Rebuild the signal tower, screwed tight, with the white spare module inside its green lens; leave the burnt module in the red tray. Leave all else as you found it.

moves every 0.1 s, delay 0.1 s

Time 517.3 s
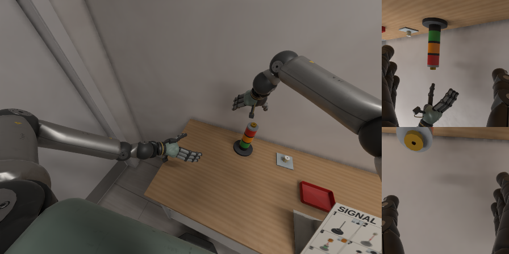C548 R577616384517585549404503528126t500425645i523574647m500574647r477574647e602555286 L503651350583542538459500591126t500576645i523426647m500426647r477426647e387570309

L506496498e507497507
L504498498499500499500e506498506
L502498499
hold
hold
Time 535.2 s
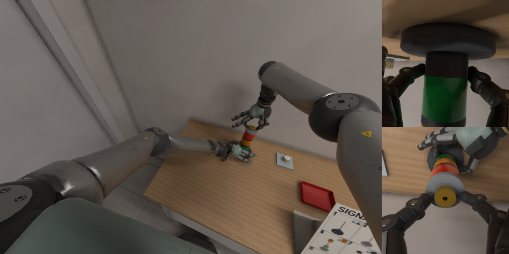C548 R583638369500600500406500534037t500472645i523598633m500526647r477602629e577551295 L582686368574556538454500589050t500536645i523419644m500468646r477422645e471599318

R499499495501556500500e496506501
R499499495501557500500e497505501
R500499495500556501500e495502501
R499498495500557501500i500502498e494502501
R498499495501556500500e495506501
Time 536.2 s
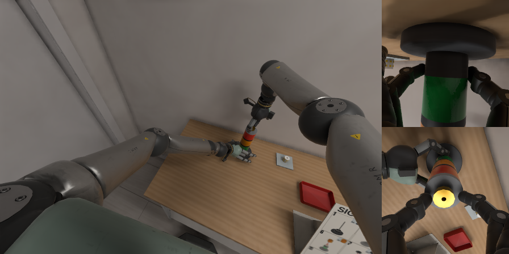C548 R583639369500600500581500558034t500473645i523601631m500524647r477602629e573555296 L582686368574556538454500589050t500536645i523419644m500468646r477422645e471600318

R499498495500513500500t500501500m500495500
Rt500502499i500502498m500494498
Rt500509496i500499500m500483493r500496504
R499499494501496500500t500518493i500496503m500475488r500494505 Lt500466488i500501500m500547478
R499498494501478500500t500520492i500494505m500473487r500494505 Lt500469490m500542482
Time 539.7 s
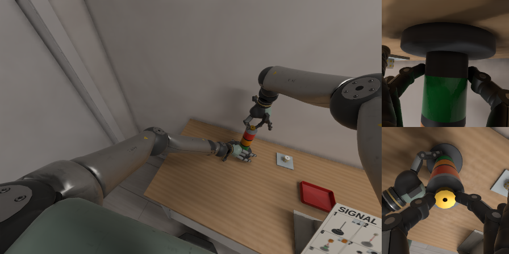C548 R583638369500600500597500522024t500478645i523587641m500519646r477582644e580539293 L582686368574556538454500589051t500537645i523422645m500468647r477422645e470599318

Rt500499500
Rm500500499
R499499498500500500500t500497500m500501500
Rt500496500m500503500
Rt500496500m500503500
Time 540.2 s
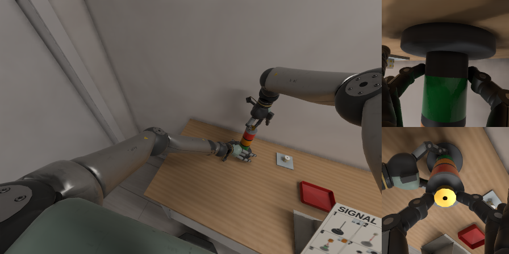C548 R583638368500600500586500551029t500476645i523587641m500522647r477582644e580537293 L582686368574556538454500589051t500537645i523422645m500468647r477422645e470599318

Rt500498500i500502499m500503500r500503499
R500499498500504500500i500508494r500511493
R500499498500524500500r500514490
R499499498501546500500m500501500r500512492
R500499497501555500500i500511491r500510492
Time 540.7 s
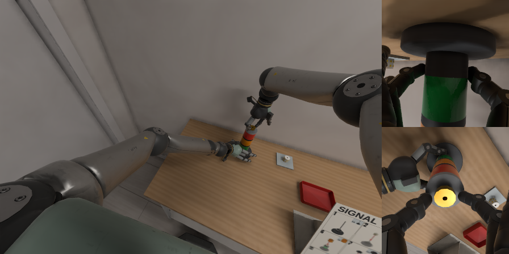C548 R583638369500600500593500537035t500473645i523591638m500525647r477590639e580538293 L582686368574556538454500589051t500537645i523422645m500468647r477422645e470599318

R500499497500556501500r500507494
R499500497500557501500r500505496e490524506
R499499497500557500500i500507494r500503497
R499499496500557500500i500504496
R499499496500556500500
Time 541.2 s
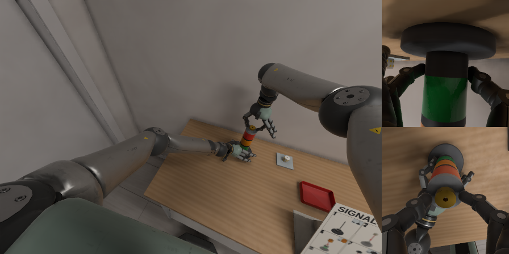C548 R583638369500600500576500435036t500473645i523600632m500526647r477603629e578547294 L582686368574556538454500589051t500537645i523422645m500468647r477422645e470599318

R499500495500556500500i500501499r500504497e491508502
R499500495501557500500r500504496e499503500
R500498495501556500500e498503501
R500499495500556501500r500504497e494503501
R499499495500556501500e495503501
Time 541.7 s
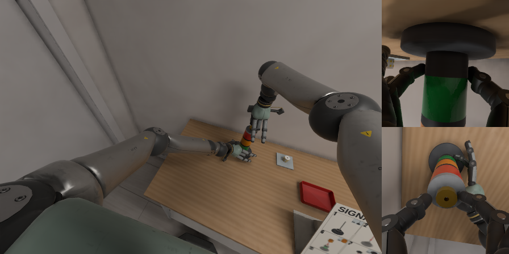C548 R583638369500600500478500402036t500473645i523603629m500526647r477599632e577550295 L582686368574556538454500589051t500537645i523422645m500468647r477422645e470599318

R499499496501558500500r500503497e496504500
R500499495501558500500e496506501
R499499495500556501500e495503501
R499499495500556501500e494503500
R499499495500557500500e495503501
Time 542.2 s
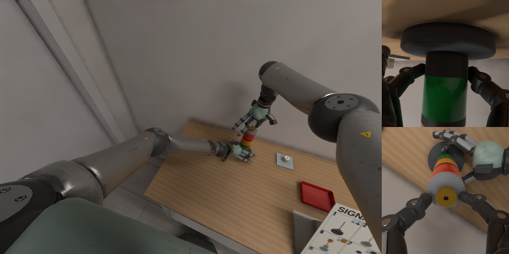C548 R583638369500600500404500473036t500473645i523603629m500526647r477603629e577551295 L582686368574556538454500589051t500537645i523422645m500468647r477422645e471600318

R499499496501558500500e496504501
R499499495501557500500e495506500
R500499495500558501500e494503501
R499499495500557501500e495502502
R499498496501556500500e497502501
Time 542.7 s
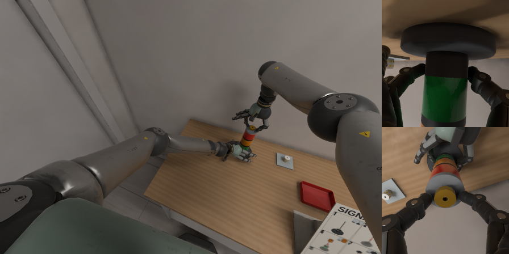C548 R583638369500600500432500574036t500473645i523603629m500526647r477603629e576551295 L582686368574556538454500589051t500537645i523422645m500468647r477422645e470599318

R499499495501558500500e496506501
R500499495501558501500e496506501
R500499495501557501500e497504501
R499499496500557501500e491505502
R499500496500556500500t500501500m500498500
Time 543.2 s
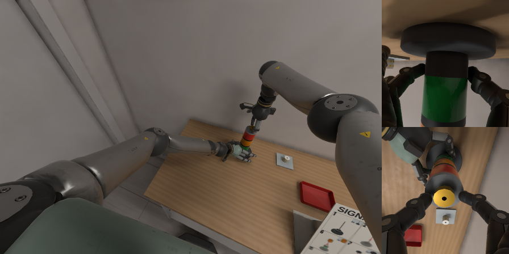C548 R583638369500600500534500594036t500473645i523603629m500526647r477603629e577551295 L582686368574556538454500589051t500537645i523422645m500468647r477422645e471600318

R498499496501557500500t500505500m500494500
R498499495501553500500t500508500m500491500
R499499494500533500500t500510500m500495500
Rt500499500m500494500
R500498495501501500500t500503498i500499501m500492497r500499501
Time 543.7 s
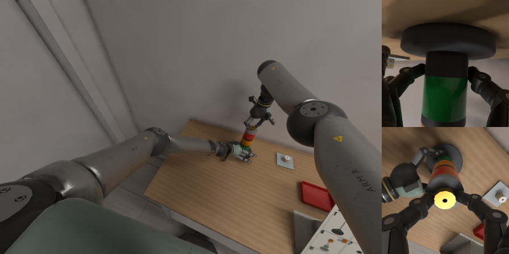C548 R583638369500600500596500529026t500477645i523603629m500521647r477603629e568556296 L582686368574556538454500589051t500537645i523422645m500468647r477422645e471599318

Rt500511496i500496504m500481492r500495504
R499499495500500500500t500519493i500494505m500473487r500494505
Rt500520492i500493506m500473487r500494505
Rt500520492i500492506m500472487r500494505
R499498494500496500500i500494504r500494505
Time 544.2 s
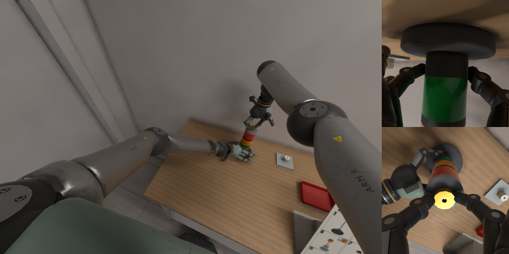C548 R583638369500600500596500528023t500477645i523596635m500518646r477597633e568556296 L582686368574556538454500589051t500537645i523422645m500468647r477422645e470599318

R499498494500476500500r500493505
R498498494500454500500i500495503r500493504
R498498494500444500500i500494504r500494504
R498498493500443499500i500494504r500493504
R498498493500444499500r500493504
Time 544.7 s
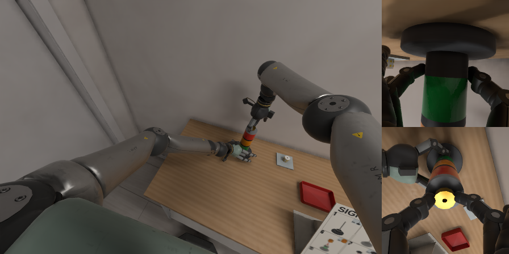C548 R583638369500600500564500577023t500478644i523587641m500518646r477588640e575551295 L582686368574556538454500589051t500537645i523422645m500468647r477422645e470599318

R499498493500443500500i500499500r500496502
R499498494499444500500t500518493r500497501
R499498494499443500500e497497501
R499498494499443500500i500497501r500497501e498501502
R500498494500443499500e497504500
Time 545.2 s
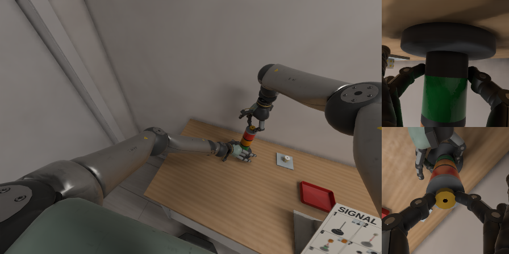C548 R582638368500600500463500593023t500478644i523584642m500519647r477581644e581544293 L582686367574556538454500589051t500537645i523422645m500468647r477422645e470599318

R501499495500444499500i500495502r500497501e497503501
R501499495499444499500e495502502
R501498495499443499500e494502502
R501498495499444499500e494503502
R502499496499443499500e494505503
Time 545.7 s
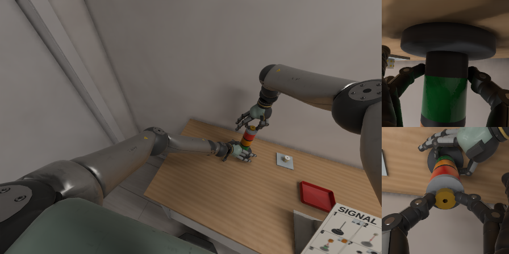C548 R582638367500600500401500510023t500478644i523579644m500519647r477577645e582542293 L582686367574556538454500589051t500537645i523422645m500468647r477422645e470599318

R501499497500442499500e494504502
R501499497500443499500e494505502
R501498497500444499500e494505502
R501498497500443499500e494505502
R501499498500444499500e491506502
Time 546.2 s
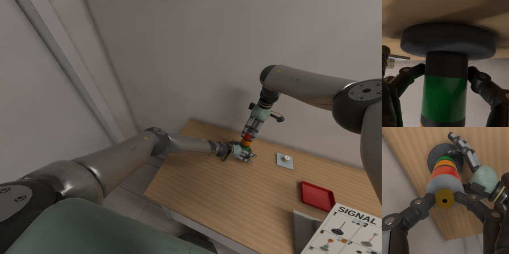C548 R583638368500600500446500416023t500478645i523579644m500518647r477577645e582542293 L582686367574556538454500589051t500536645i523422645m500468647r477422645e470599318

R501499498500443499500e490507502
R501498498500443499500e493508503
R500498498500444499500e493507503
R500498498500443499500e492507503
R499498498500443499500e492507503
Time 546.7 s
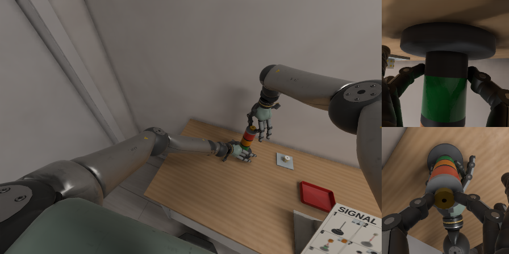C548 R583638368500600500548500412023t500477645i523579644m500518646r477577645e581543293 L582686367574556538454500589051t500536645i523422645m500467647r477422645e470599318

R499498498500443499500e491506502
R499498498500443499500
R498498497500444499500t500515495m500479491e496497501
R498498497500443500500t500505499m500492498
R498498497499448500500t500499500m500499500
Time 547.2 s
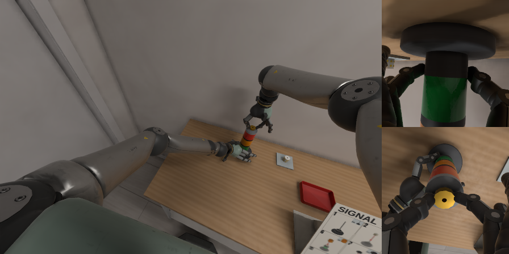C548 R583638369500600500600500503023t500477645i523579644m500518646r477577645e580542293 L582686367574556538454500589051t500536645i523422645m500467647r477422645e470599318

R499498497500467499500m500500499
R499498497500488500500t500499500m500500499
Rt500499500
Rt500496500i500502499m500501500r500502499
Rt500495500i500509496m500505500r500509495
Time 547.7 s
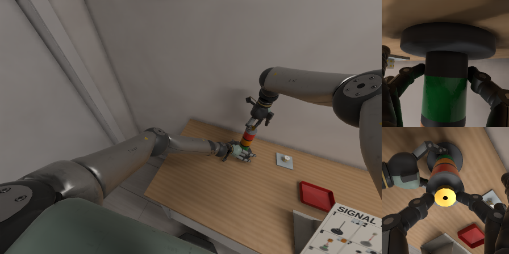C548 R583638368500600500586500551028t500476645i523579644m500521647r477577645e580538293 L582686368574556538454500589051t500536645i523422645m500467647r477422645e470600318

Ri500514492m500506500r500514493
R499499498t500498500i500514492r500518490
R499499499t500501500i500513491m500501500
Rt500501500i500510492r500510492
Rr500506495
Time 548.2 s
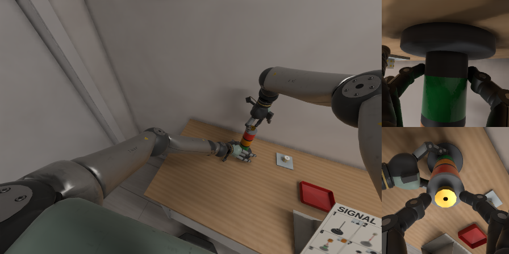C548 R583638369500600500586500551038t500472645i523596635m500527647r477596635e579538293 L582686368574556538454500589051t500536645i523422645m500467647r477422645e471600318

hold
hold
R499499497501524500500r500502498
R499499497501548500500
R500500497500557500500r500501499
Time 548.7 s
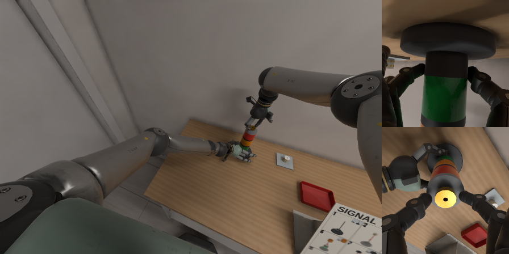C548 R582638369500600500592500538037t500472645i523597634m500526647r477602630e580539293 L582686368574556538454500589051t500536645i523422645m500467647r477422645e471600318

R500500497500557501500r500503497
R500500497501556501500r500503497 L499497499
R501499497500556500500
R500499496500557500500r500503497
R498499496500557500500
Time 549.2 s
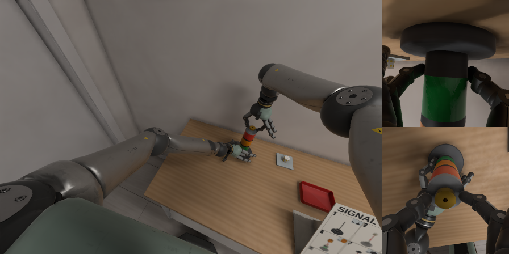C548 R583638369500600500577500436036t500472645i523597634m500526647r477600631e579547294 L582686368574556538454500589051t500536645i523422645m500467647r477422645e470599318

R499499495500557500500e491509502
R497499495501556500500e497503501 Le504499500
R500498495501557500500e498503502
R500500495500557501500e494503501
R499500495500556501500e495503502
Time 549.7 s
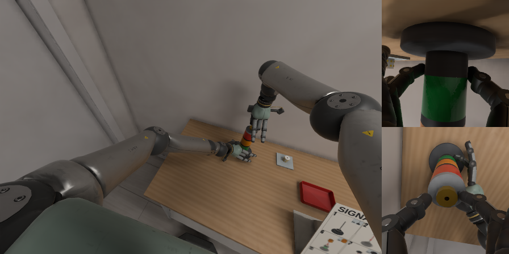C548 R583638369500600500479500402036t500472645i523597634m500526647r477600631e577550295 L582686368574556538454500589051t500536645i523422645m500467647r477422645e471599318

R498498496501557500500e496503500
R499499495501557500500e497505500
R499500495500556501500e494504501
R500499495500556501500e494503501
R499498496501557500500e495504500
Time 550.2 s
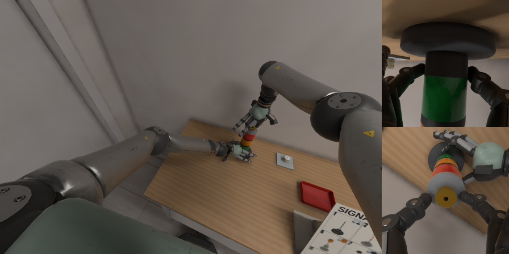C548 R583638369500600500404500472036t500472645i523597634m500526647r477600631e577550295 L582686368574556538454500589051t500536645i523422645m500467647r477422645e470599319

R499499496501557500500e495505501
R499500495500557501500e494504501
R499499495500557501500e495502501
R499498495500557500500e494503501
R499499495501556500500e496506501
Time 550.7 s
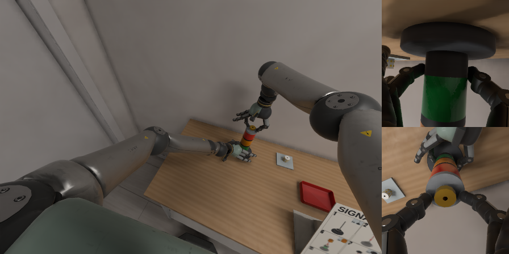C548 R583638369500600500431500572036t500472645i523597634m500526647r477600631e577550295 L582686368574556538454500589051t500536645i523422645m500467647r477422645e471599318

R499499496501556500500e495505502
R500499495500556501500e496501501
R498499495501556501500e497505501
R499499496501556500500e493508502
R500500495500556500500t500502500i500505495m500497500r500502498e486511503
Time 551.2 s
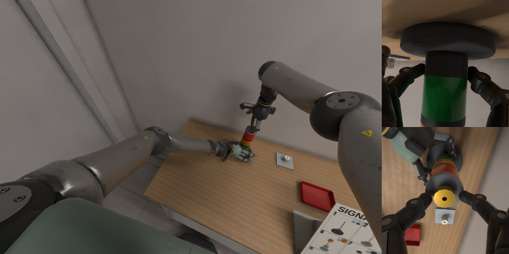C548 R583638369500600500531500595036t500472645i523597634m500526647r477600631e577550295 L582686368574556538454500589051t500536645i523422645m500467647r477422645e471599318

R499498496501556500500t500506500m500494500e479516504
R498498495501553501500t500509500m500491500
R498499494500532500500t500500499m500494500
R499499495500511500500t500498500m500494500
Rt500508498i500504497m500489496r500502498
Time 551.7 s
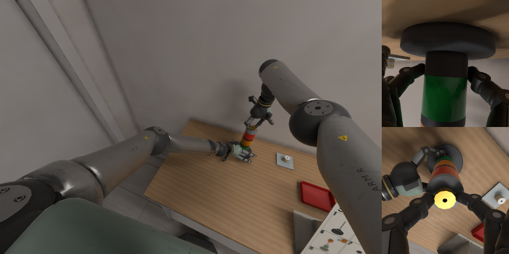C548 R583638369500600500595500532027t500476645i523598633m500520647r477600632e569556296 L582686368574556538454500589051t500536645i523422645m500467647r477422645e471599318

Rt500516495i500501499m500479491r500499501
R498499494500496499500t500522492i500497502m500472486r500496503
R498499494500477499500i500493505r500494505
R498498494500456500500i500494505m500472486r500494505
R498498494500447500500i500493505r500493505
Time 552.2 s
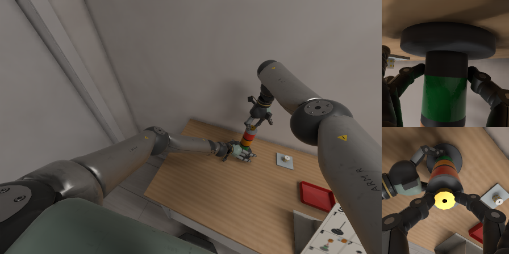C548 R583638369501600500590500544023t500478645i523596635m500518647r477595635e571555296 L582686368574556538454500589051t500536645i523422645m500467647r477422645e471599318

R498498493500445500500i500493504r500496503
R499498493500444500500
R499498493500443500500i500494503r500500499
R499498493500444499500i500493504
R500499494499444499500i500493504r500499500e497496501
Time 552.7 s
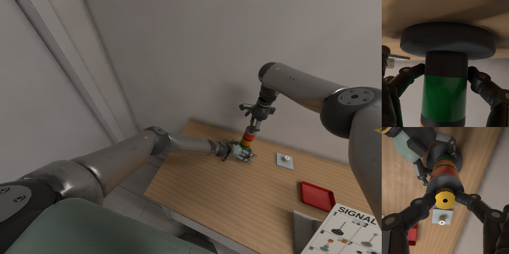C548 R582638368500600500505500600023t500479644i523586641m500519647r477589640e581546293 L582686367574556538454500589051t500536645i523422645m500467647r477422645e470599318

R500499494499443500500t500518493i500494503r500494503e495501501 L499498499
R500499495499443500500e497502502
R501499495500443499500r500493504e497505501
R501499495500444499500r500494503e497503501
R502499496499444499500e493501502
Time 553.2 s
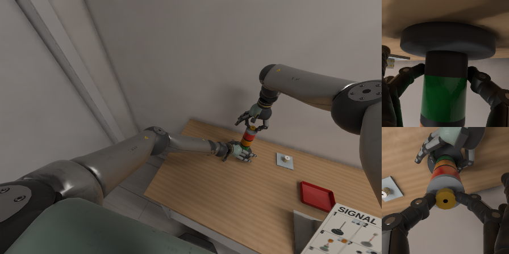C548 R582638367500600501414500551023t500479644i523579645m500519647r477582643e583543293 L582686367574556538454500589051t500536645i523422645m500467647r477422645e471599318

R502499496499443499500e493504503
R501499497500444499500e495505502
R502499497500444499500e496506502
R502499497500443499500
R501499497500444499500e493505502
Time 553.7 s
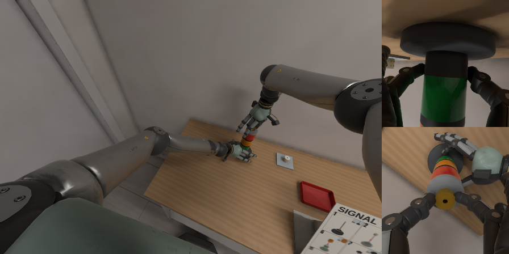C548 R583638367500600500415500448023t500478645i523579645m500519647r477578645e583542292 L582686367574556538454500589051t500536645i523422645m500467647r477422645e471599318

R501498497499444499500e491509504
R501499498500444499500e492509503
R500499499500443499500e491507503
R501499498500444499500e491506502
R500498498500444499500e492508503
